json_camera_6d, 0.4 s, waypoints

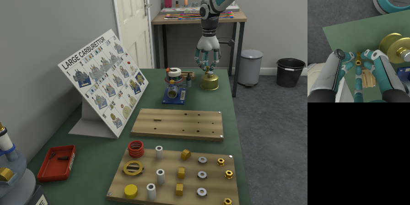R 256 -172 1111, 7 86 51, -96 19 -19, 30, tips 0 -23 146, 22 -7 147, 13 18 147, -13 18 147, -22 -7 147. Base. Camera 492, -7 -85 -51
{"arm": {"position": [0.256, -0.172, 1.111], "rotation": [0.258, 0.476, -0.840, -0.963, 0.193, -0.187], "gripper": 0.030, "thumb": [0.000, -0.023, 0.146], "index": [0.022, -0.007, 0.147], "middle": [0.013, 0.018, 0.147], "ring": [-0.013, 0.018, 0.147], "little": [-0.022, -0.007, 0.147]}, "base": [0.000, 0.000, 0.000]}

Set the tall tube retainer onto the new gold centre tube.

{"arm": {"position": [0.256, -0.172, 1.111], "rotation": [0.258, 0.476, -0.841, -0.963, 0.193, -0.187], "gripper": 0.015, "thumb": [0.000, -0.015, 0.146], "index": [0.014, -0.004, 0.147], "middle": [0.009, 0.012, 0.147], "ring": [-0.009, 0.012, 0.147], "little": [-0.015, -0.005, 0.147]}, "base": [0.000, 0.000, 0.000]}
